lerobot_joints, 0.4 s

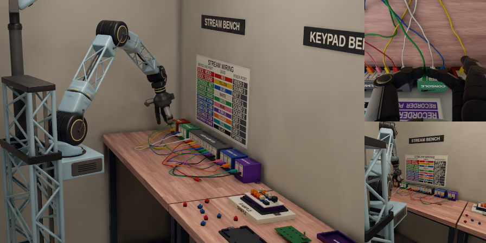R joints -24 37 3 89 -16 45 -35, 784 299 118, 23 -8 -97, 31 95 0, 4, tips 0 -16 159, 30 94 177, 0 12 161, -30 94 176. Torso joints 469. Base. Camera -899 -2158 818, 57 79 -23, 81 -58 1
{"j1.pos": -24.1, "j2.pos": 37.0, "j3.pos": 2.5, "j4.pos": 89.0, "j5.pos": -16.1, "j6.pos": 44.9, "j7.pos": -35.3, "grip.pos": 3, "thumb_x.pos": 0.0, "thumb_y.pos": -15.7, "thumb_z.pos": 158.6, "index_x.pos": 30.3, "index_y.pos": 94.3, "index_z.pos": 176.7, "middle_x.pos": 0.0, "middle_y.pos": 11.5, "middle_z.pos": 160.9, "ring_x.pos": -30.3, "ring_y.pos": 94.4, "ring_z.pos": 176.2, "t1.pos": 469.3, "forward.pos": 0.0, "left.pos": 0.0, "turn_left.pos": 0.0}

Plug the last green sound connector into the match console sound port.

{"j1.pos": -21.1, "j2.pos": 41.8, "j3.pos": 3.8, "j4.pos": 89.2, "j5.pos": -17.2, "j6.pos": 38.5, "j7.pos": -40.4, "grip.pos": 0, "thumb_x.pos": 0.0, "thumb_y.pos": 2.1, "thumb_z.pos": 146.3, "index_x.pos": 30.3, "index_y.pos": 94.2, "index_z.pos": 176.8, "middle_x.pos": 0.0, "middle_y.pos": -15.5, "middle_z.pos": 141.8, "ring_x.pos": -30.3, "ring_y.pos": 94.4, "ring_z.pos": 176.1, "t1.pos": 469.4, "forward.pos": -0.1, "left.pos": 0.0, "turn_left.pos": 0.0}
